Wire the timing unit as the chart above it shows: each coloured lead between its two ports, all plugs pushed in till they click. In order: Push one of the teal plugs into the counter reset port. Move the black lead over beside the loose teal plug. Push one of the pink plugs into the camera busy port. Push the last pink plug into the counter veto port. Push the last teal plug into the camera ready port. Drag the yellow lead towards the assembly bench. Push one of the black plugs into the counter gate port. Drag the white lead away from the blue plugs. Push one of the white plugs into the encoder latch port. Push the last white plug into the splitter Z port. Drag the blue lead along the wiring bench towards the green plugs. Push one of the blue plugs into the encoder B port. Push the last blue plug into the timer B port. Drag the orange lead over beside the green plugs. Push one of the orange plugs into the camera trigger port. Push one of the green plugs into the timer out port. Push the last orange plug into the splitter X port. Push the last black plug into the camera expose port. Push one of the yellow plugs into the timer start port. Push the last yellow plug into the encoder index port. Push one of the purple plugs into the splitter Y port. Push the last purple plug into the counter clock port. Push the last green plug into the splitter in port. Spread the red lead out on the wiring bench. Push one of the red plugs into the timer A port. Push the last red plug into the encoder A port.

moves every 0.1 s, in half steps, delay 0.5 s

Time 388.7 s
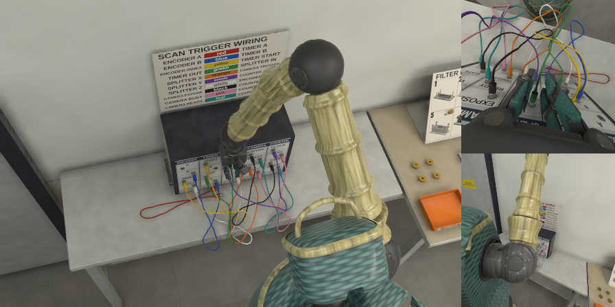C560 R512876450498600503402499482021e552708421

R433484473491442495500e520520546
R429502487489432495500
R428508489489432495500
R429510487490432493500
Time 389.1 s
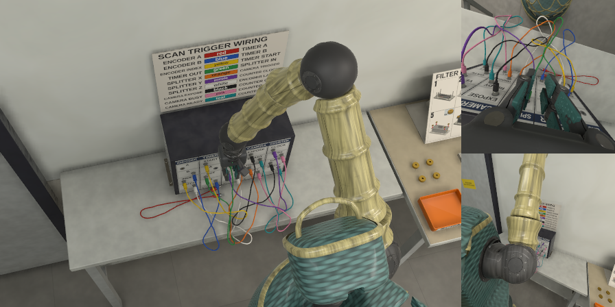C560 R509865441498600503403499476026e557701412

R429514487492432491500
R428522489494432492500
R430530491496432493500e443560537
R429542493497434491500
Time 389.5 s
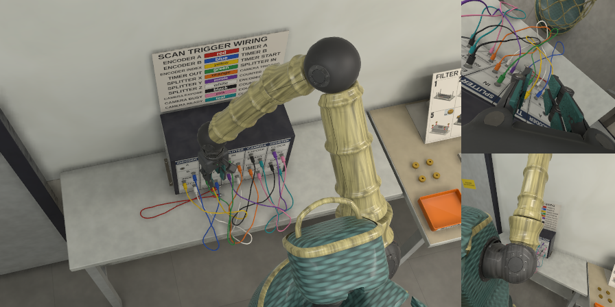C560 R494864437503600496425500434034e558707423

R431554494499434491500
R430570495500434492500
R432584498500436492500e410584508
R441598503502448492500e413588505
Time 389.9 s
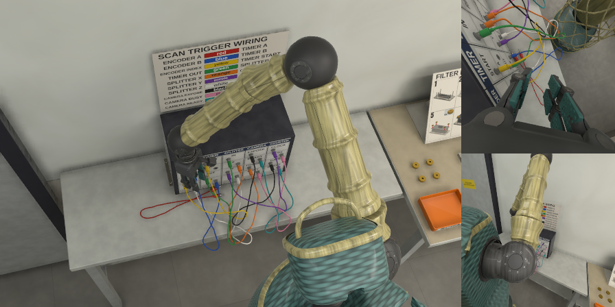C560 R478868434513599496469500405034e547719433

R450604506504462495500e418586500
R461602505502478499500
R472598502
R485578500
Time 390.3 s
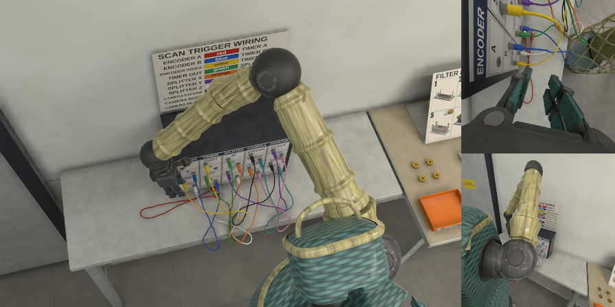C560 R463883434521598504519500402034e528736436

R496556501
R499530502
hold
R501500498
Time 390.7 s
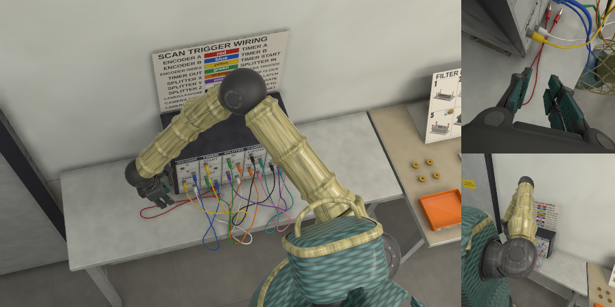C560 R453906435524597509537499407034e513755437

hold
hold
hold
R507518496500500500484
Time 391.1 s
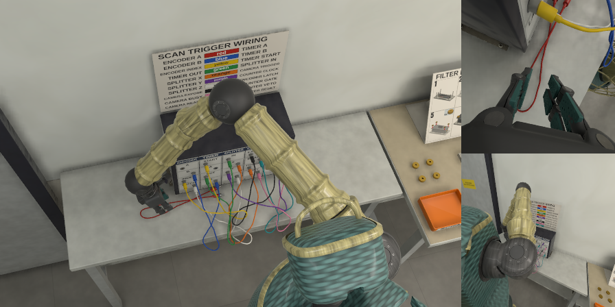C560 R452914435523597509537500407034e509761436

R513536491500502500500e494524506
R510540495e493528508
R504534499e491524503
R500526500e492518500
R499518498e494514500
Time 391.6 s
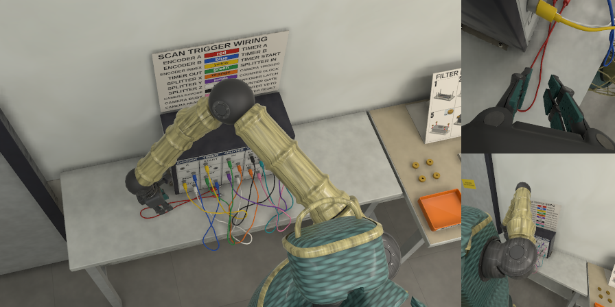C560 R453914435522597509537501407034e508761436

R501508498e496506499
R500504500500500500482e498502499
Re500502500
hold
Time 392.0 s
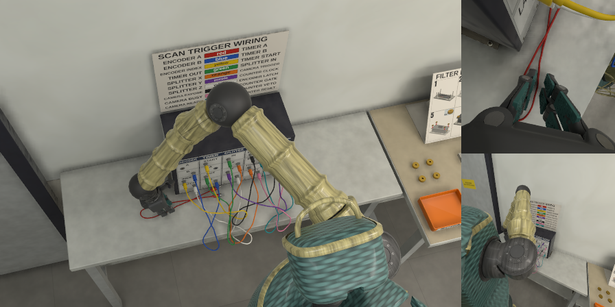C560 R455922434523597509536500407018e507766437

hold
hold
R500492500
R496484499
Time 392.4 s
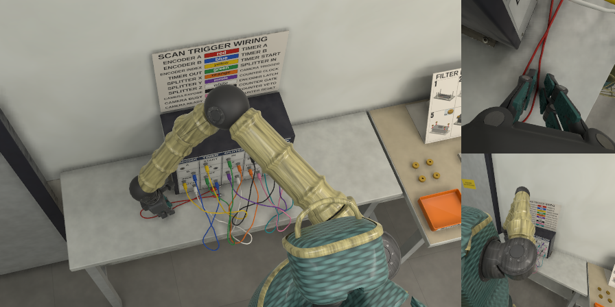C560 R454924434523597509536500407006e506768437

R479484494
R457488489499502502500
R432490483499506504500
R414488480499510504500
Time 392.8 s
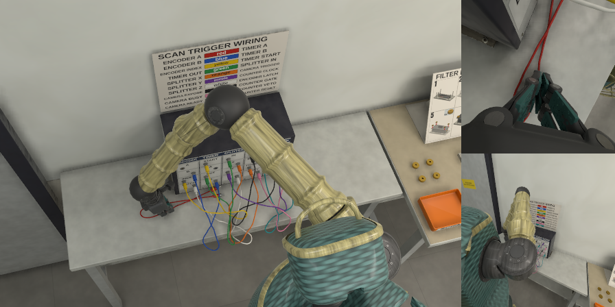C560 R454924434523597509536500407003e506767437

R407490476498518508500
R407492476496526511500e478530489
R406494478497534516500e481526488
R408498480498542520500e479524485
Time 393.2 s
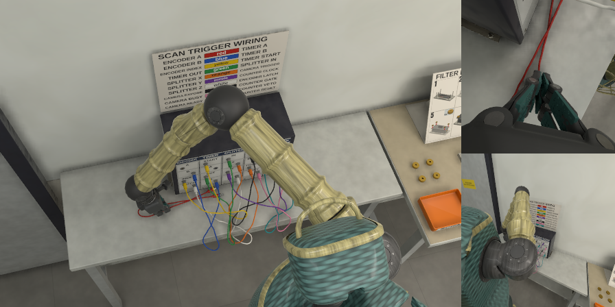C560 R448921432522597508535500406003e504768435

R405500482501548525500
R407502484502554528500
R408504493504556526500
R407506503507554525500
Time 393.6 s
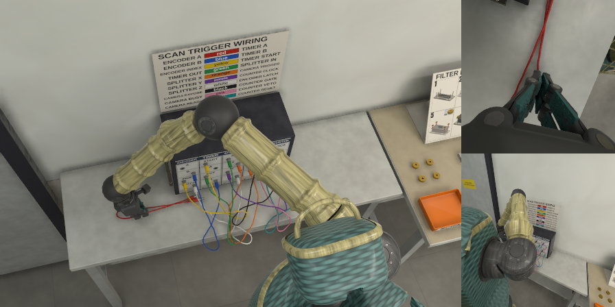C560 R430919427518598504522500403003e499773432

R407508518508546521500e465530458
R410508529507538517500e476552482
R416510543507526512500e483568495
R426514551504514507500
